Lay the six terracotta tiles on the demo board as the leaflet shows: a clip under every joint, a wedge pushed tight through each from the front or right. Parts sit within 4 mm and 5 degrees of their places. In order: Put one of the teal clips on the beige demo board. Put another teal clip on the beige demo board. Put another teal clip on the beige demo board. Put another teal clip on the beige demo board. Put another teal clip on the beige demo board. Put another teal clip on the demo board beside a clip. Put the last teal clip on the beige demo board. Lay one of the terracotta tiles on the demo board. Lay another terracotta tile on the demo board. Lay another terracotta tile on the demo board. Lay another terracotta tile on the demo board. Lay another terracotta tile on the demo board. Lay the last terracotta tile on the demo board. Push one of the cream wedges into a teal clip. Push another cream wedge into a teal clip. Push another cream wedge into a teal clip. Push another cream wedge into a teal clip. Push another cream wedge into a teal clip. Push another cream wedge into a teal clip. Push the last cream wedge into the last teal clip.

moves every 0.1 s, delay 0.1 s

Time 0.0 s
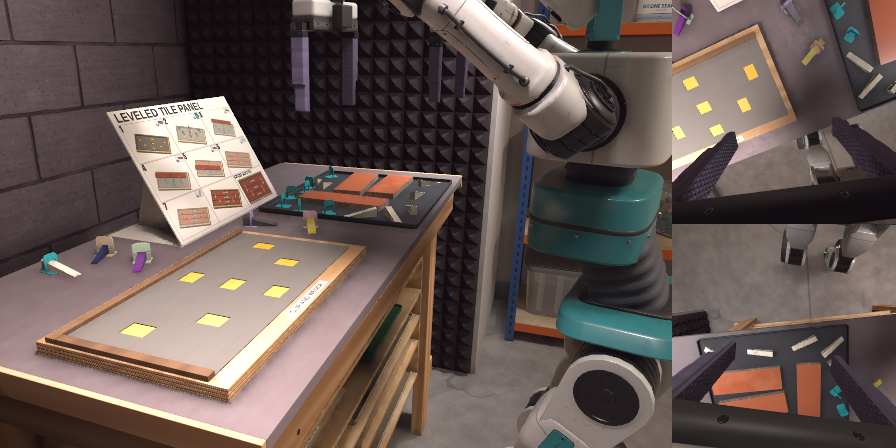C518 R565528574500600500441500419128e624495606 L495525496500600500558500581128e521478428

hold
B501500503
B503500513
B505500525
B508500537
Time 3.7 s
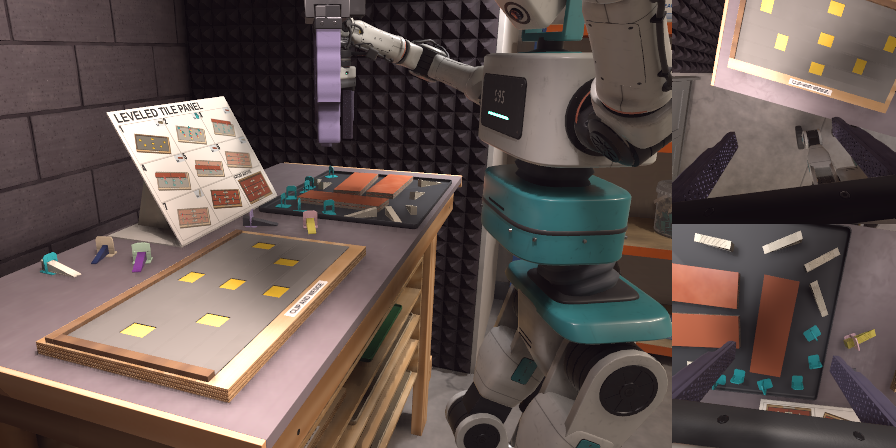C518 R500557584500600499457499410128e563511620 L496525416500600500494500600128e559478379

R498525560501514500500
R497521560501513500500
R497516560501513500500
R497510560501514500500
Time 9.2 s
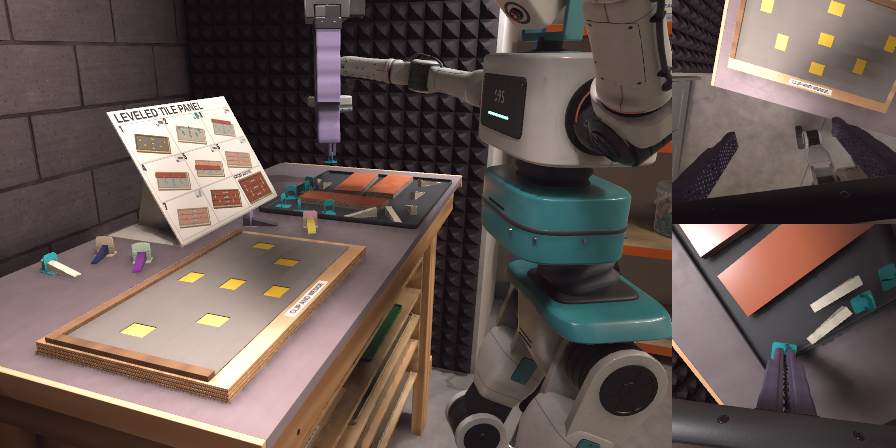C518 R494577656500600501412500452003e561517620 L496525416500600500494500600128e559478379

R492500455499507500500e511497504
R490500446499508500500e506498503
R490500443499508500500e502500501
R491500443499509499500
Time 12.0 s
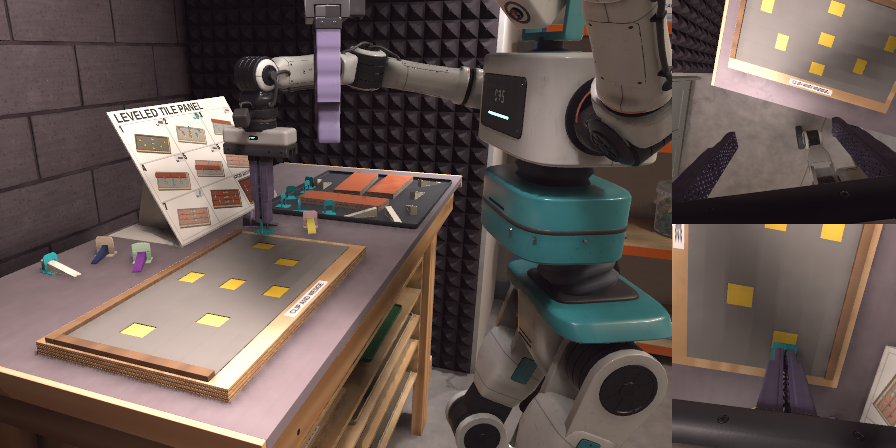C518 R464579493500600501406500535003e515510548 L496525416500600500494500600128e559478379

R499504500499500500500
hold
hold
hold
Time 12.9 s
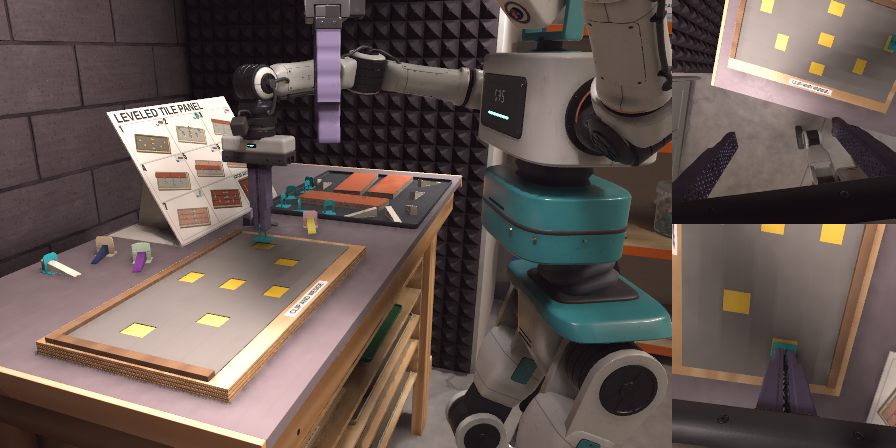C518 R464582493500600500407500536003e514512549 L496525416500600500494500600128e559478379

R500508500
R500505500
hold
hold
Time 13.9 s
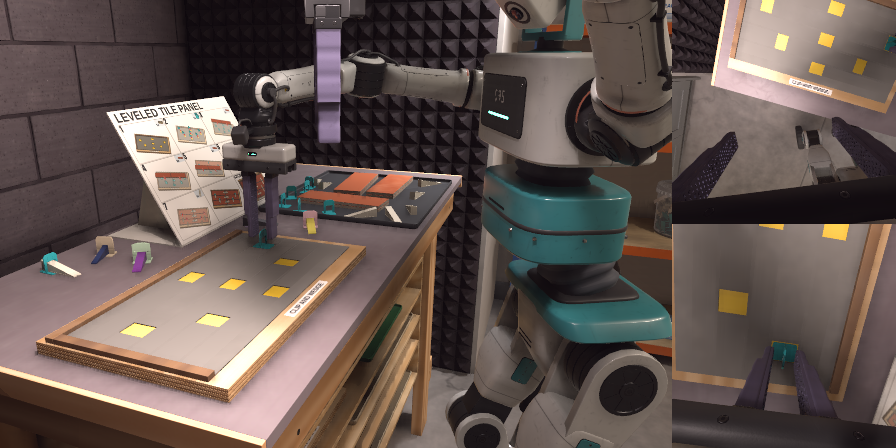C518 R464585493500600500407500536034e514513549 L496525416500600500494500600128e559478379

hold
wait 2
R500495500
R501489501
R503483505
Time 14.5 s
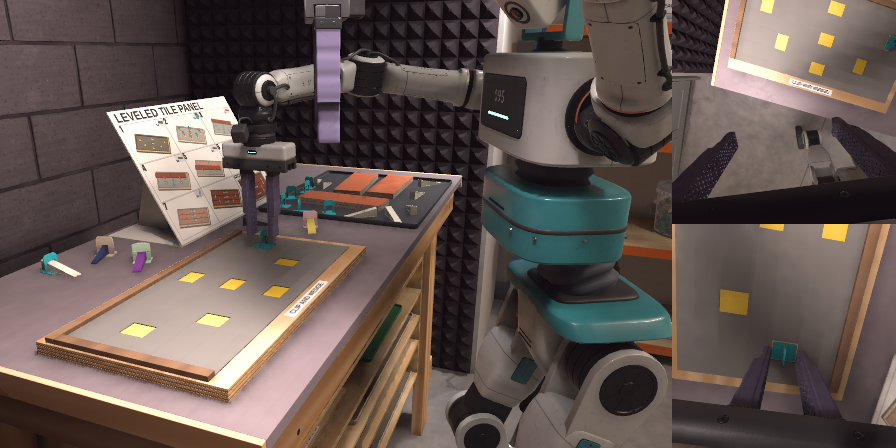C518 R464583493500600500407500536034e514513549 L496525416500600500494500600128e559478379

R505481512500500500503
R509486522500501500500e503487524
R513493532500501499504e506488535
R518497542500501499500e509493546
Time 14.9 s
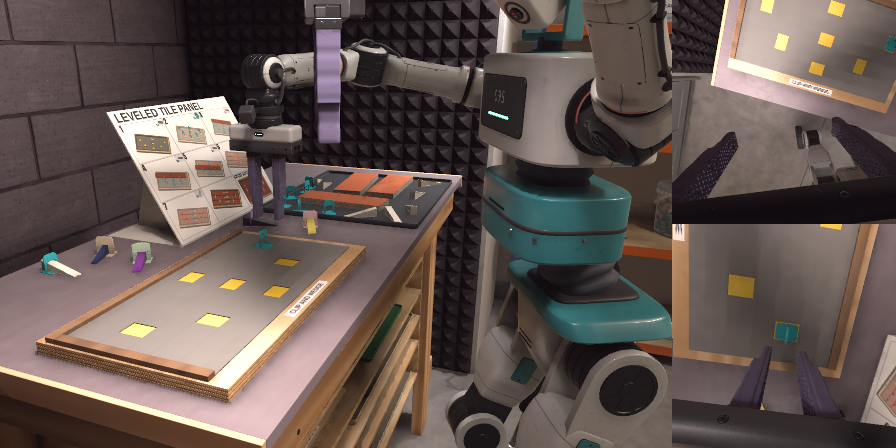C518 R468577502500600500407500537038e516507560 L496525416500600500494500600128e559478379

R521499548e514496553
R522500551
R522501553501501499500
R522500553
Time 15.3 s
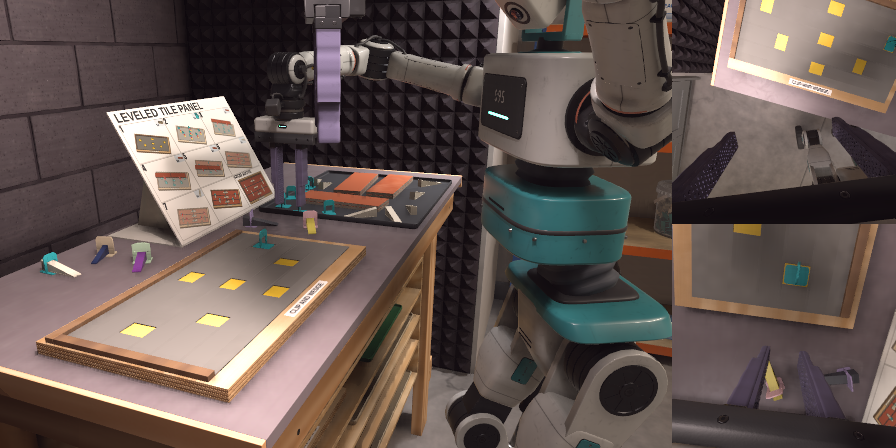C518 R476576522499600500407499538038e522505578 L496525416500600500494500600128e559478379

R522500553500501499500
R522500553500501499500
R522500553501501499500
R522500552501501499500e536505536
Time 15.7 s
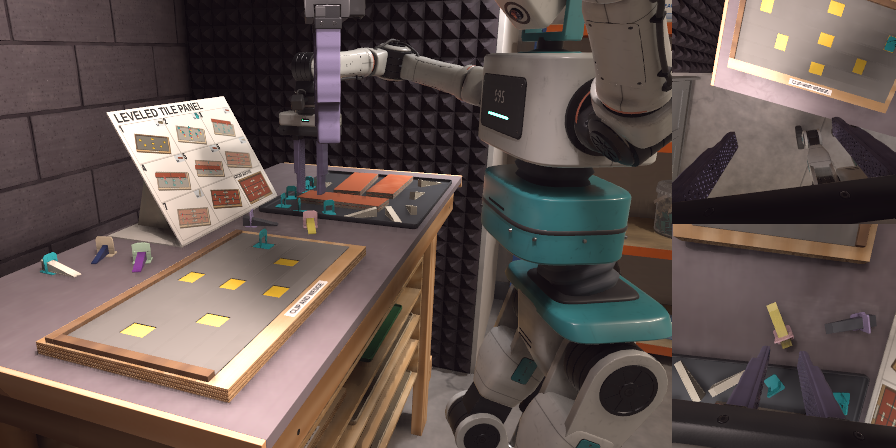C518 R486576545499600499408500540038e535507599 L496525416500600500494500600128e559478379

R522500552e539505533
R522500553500501499500
R522500552
R522500551501501499500
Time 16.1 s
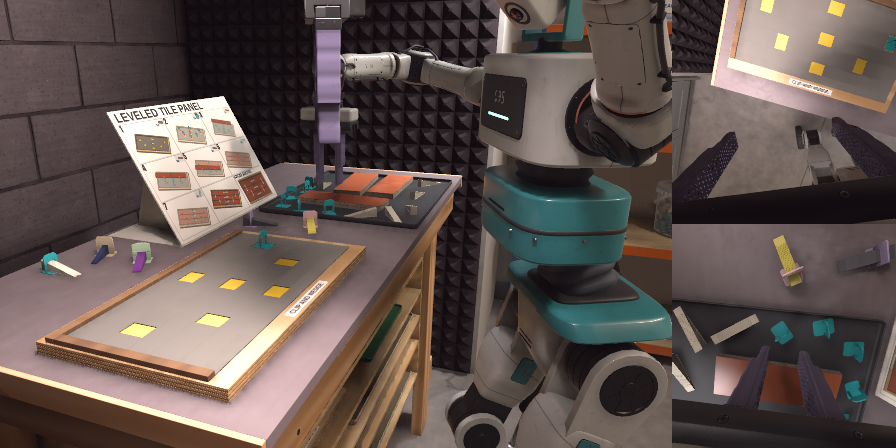C518 R496576569500600499409500541038e553511615 L496525416500600500494500600128e559478379

R521500550
R518500543501501500500
R514500534
R510500523501501499500
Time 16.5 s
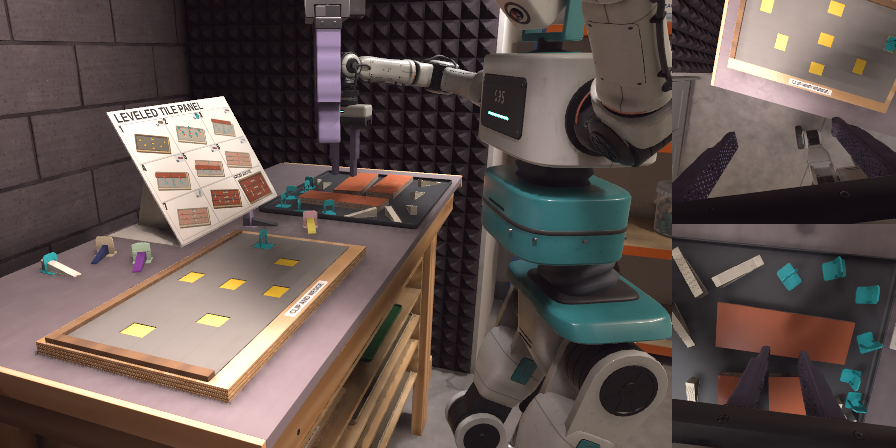C518 R506576590499600499409500542038e573519624 L496525416500600500494500600128e559478379

R506500514
R502500507
hold
R500500500
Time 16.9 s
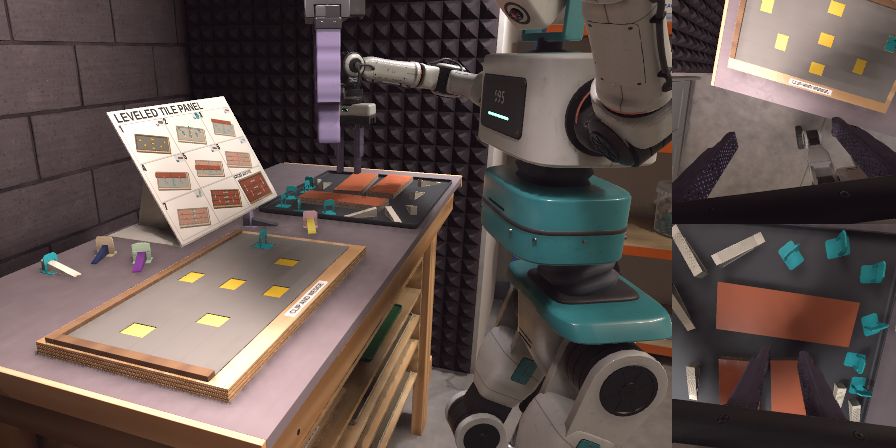C518 R507576594500600500410500543038e575520625 L496525416500600500494500600128e559478379

hold
hold
B496500504
B485500515
B471499529
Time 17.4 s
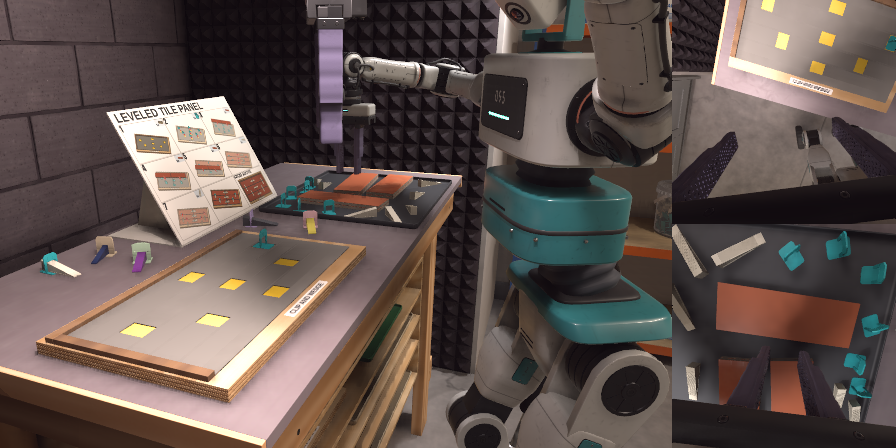C518 R507577593501600500409500542038e575520624 L498525415500600500493500600128e560478379

R502498499 L504498499 B457498543
B448498552
L502499499 B444498556
R500500499 B446497555
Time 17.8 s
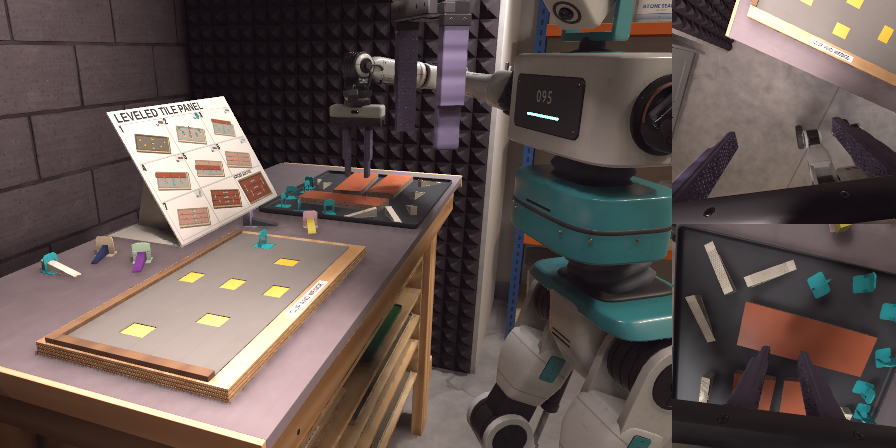C518 R515576579500600500404500527038e576520620 L535525401500600500477500597128e602478376

B452497549
R499501501 B462498539
L498501501 B476499525
R499501501 B491500511
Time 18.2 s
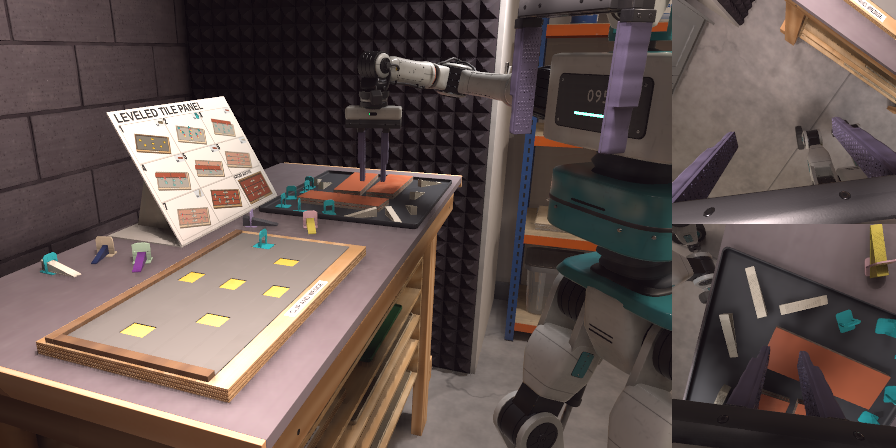C518 R523576569500600500401500515038e578520618 L564525395499600500466500594128e634478378

L496501500 B506500508
B519500516
B530501529
B540502541
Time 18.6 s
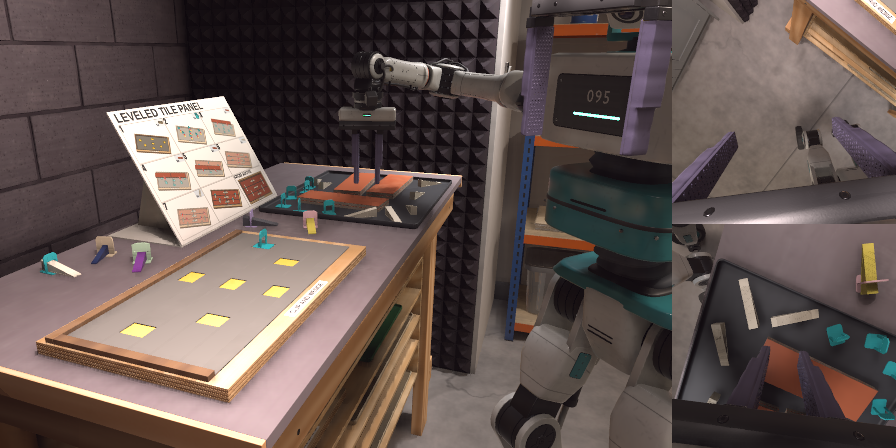C518 R512576560500600500400500509038e565520612 L562525389500600500461500592128e633478375

R499500498 L500501498 B549502551
B555503559
R499501499 L500501499 B559504563
B562504565
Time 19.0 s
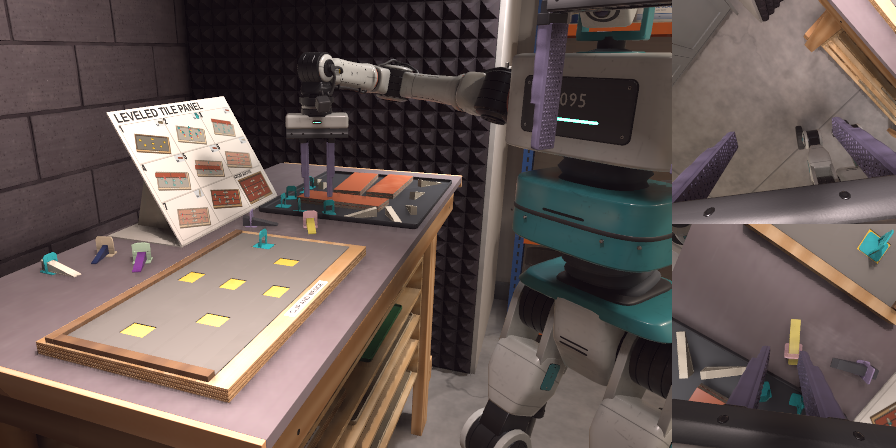C518 R481576525500600500400500492038e524520585 L561525365500600500445500584128e633478364

B562504565
B560504563
B555503558
R501499500 B548502551
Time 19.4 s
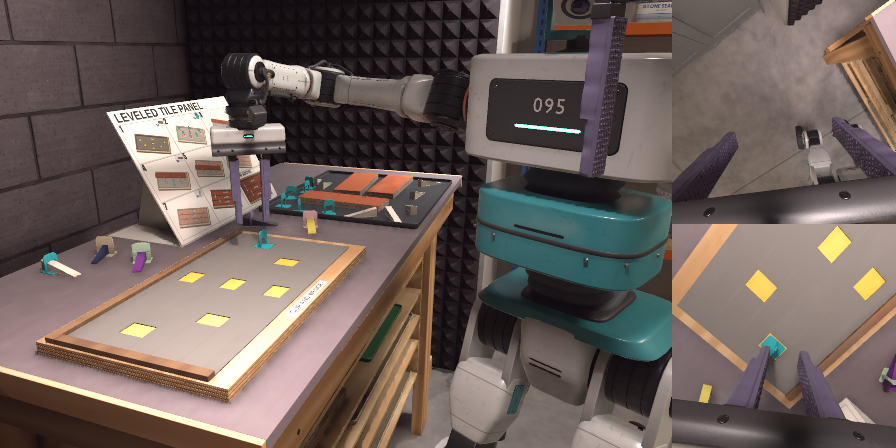C518 R455576480500600501404501473038e485520547 L564525338500600500430500571128e636478352

B539502541
B529501530
R501499502 L500499501 B517500519
B506500506
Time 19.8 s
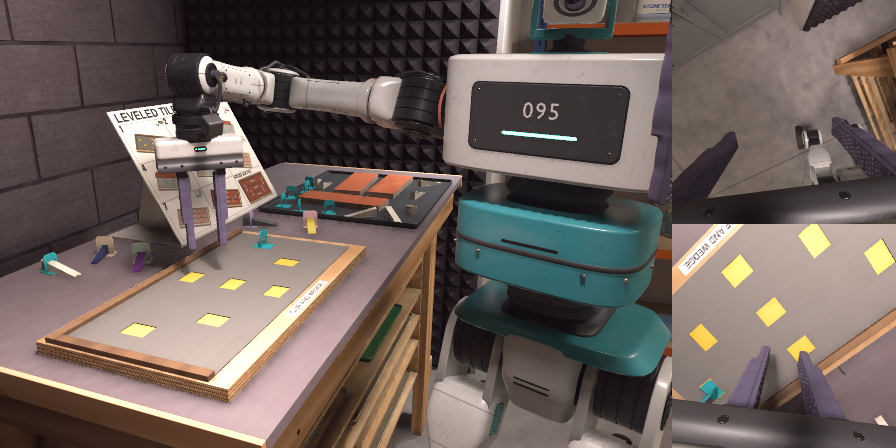C518 R445576455500600501407501463038e469520525 L568525325500600500423500564128e637478346

L500499503 B502500493
R500500502 B504500480
R499501500 B507500467
R499501500 L498501499 B510499456
